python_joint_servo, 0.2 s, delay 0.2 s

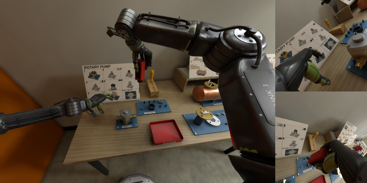R joints 119 14 -97 77 79 -104 96, 557 -86 338, 0 -1 -100, 76 -65 1, 36, tips 16 22 124, 22 72 126, 4 73 126, -13 64 121, -28 87 110. L joints 92 53 -112 110 29 -26 66, 542 139 91, 29 -19 -94, -79 50 -35, 87, tips 15 4 125, 24 -97 126, 7 -98 125, -10 -40 66, -22 -39 59. Torso joints 362. Base. Head -8 40. Camera 108 -10 560, 75 -11 -65, -14 -99 0
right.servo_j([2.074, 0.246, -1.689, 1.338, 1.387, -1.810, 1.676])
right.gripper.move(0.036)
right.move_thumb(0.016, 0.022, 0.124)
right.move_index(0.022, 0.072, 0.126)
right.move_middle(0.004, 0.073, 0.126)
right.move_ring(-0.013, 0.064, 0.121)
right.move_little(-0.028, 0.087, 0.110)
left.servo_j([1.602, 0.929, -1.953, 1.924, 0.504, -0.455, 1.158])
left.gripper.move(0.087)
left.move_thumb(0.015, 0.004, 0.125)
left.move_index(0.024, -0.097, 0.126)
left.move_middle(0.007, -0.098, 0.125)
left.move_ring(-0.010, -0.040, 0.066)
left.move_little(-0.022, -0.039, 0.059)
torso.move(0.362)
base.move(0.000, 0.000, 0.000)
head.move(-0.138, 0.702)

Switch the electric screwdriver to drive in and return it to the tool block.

right.servo_j([2.075, 0.247, -1.687, 1.337, 1.387, -1.811, 1.674])
right.gripper.move(0.020)
right.move_thumb(0.020, 0.060, 0.109)
right.move_index(0.021, 0.048, 0.118)
right.move_middle(0.004, 0.058, 0.121)
right.move_little(-0.027, 0.089, 0.109)
left.servo_j([1.440, 0.934, -1.709, 2.018, 0.400, -0.630, 1.488])
left.gripper.move(0.077)
left.move_thumb(0.015, -0.003, 0.125)
left.move_index(0.024, -0.094, 0.126)
left.move_middle(0.007, -0.094, 0.125)
left.move_little(-0.021, -0.040, 0.059)
